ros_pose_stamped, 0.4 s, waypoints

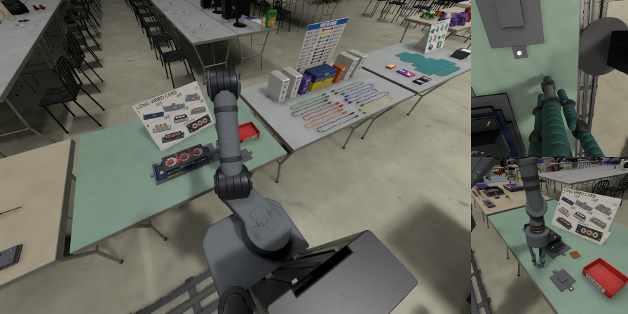R 464 -56 35, -1 0 -100, -80 -60 0, 29. Base. Camera 6 134 799, 53 -28 -81, -46 -89 0
pose: {position: {x: 0.4640, y: -0.0564, z: 0.0355}, orientation: {x: -0.896, y: 0.445, z: 0.003, w: 0.001}}
gripper: {position: 0.0287}
base: {forward: 0.0000, left: 0.0000, turn_left: 0.000}

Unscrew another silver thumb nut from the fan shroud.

pose: {position: {x: 0.4981, y: -0.0473, z: 0.0966}, orientation: {x: -0.717, y: 0.698, z: 0.000, w: -0.002}}
